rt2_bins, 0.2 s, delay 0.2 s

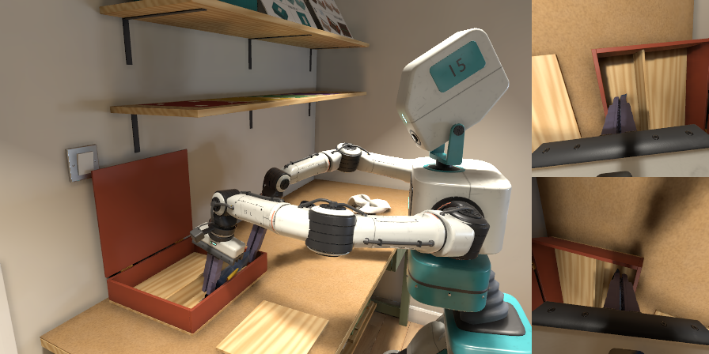R 596 84 66, 30 14 -94, -95 17 -28, 5. L 632 284 63, 27 -5 -96, 95 -17 27, 3. Base. Camera 183 1089 596, 33 -91 -25, -94 -33 -1

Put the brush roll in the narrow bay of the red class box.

0 128 128 126 128 128 128 245 128 128 126 128 128 128 246 128 128 128
